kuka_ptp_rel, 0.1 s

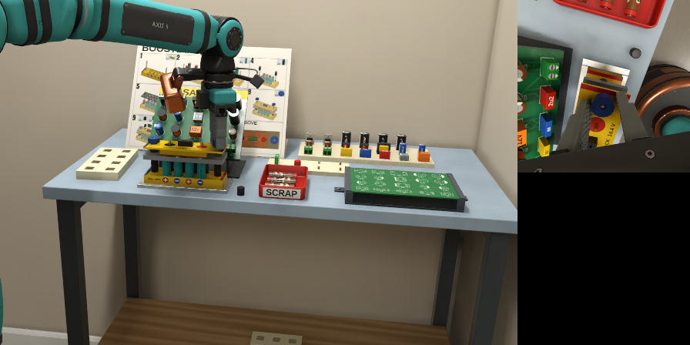R joints 32 0 101 0 79 -148, 563 -318 956, 0 0 -100, -90 -44 0, 32. Camera -696 -525 1312, 94 9 -32, 10 -99 3

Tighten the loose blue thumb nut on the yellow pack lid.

PTP_REL {A1 0.09, A2 -0.07, A3 0.08, A4 0.21, A5 -0.12, A6 -1.80}
